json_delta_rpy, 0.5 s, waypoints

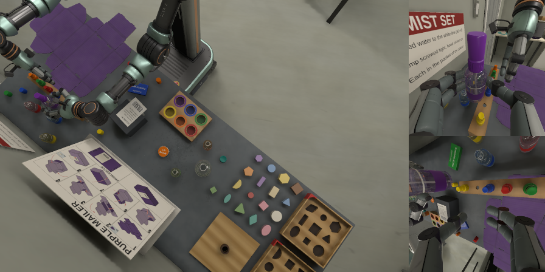R 623 -56 194, -1 50 -87, -1 -87 -50, 34, tips 0 -26 145, 12 25 146, -12 25 146. L 683 34 231, 32 -88 -34, -94 -34 -1, 31, tips 0 22 144, 12 -26 147, -12 -26 147. Base. Camera 566 692 1303, -13 -10 -99, -62 78 0

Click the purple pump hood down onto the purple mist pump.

{"right": {"position": {"x": -2.4, "y": 1.6, "z": 1.4}, "rotation": {"roll": -0.1, "pitch": -0.1, "yaw": 0.0}, "thumb": {"thumb_x": 0.0, "thumb_y": -0.8, "thumb_z": -0.1}, "index": {"index_x": 0.0, "index_y": 0.1, "index_z": -0.1}, "middle": {"middle_x": 0.0, "middle_y": 0.6, "middle_z": 0.0}}, "left": {"position": {"x": -2.5, "y": 1.8, "z": 1.5}, "rotation": {"roll": -0.2, "pitch": -0.1, "yaw": 0.0}, "grip": 0.12, "thumb": {"thumb_x": 0.0, "thumb_y": -28.3, "thumb_z": -13.2}, "index": {"index_x": 0.0, "index_y": 26.5, "index_z": -10.4}, "middle": {"middle_x": 0.0, "middle_y": 24.5, "middle_z": -9.0}}, "base": {"forward": -54.0, "left": 69.2, "turn_left": -0.1}}
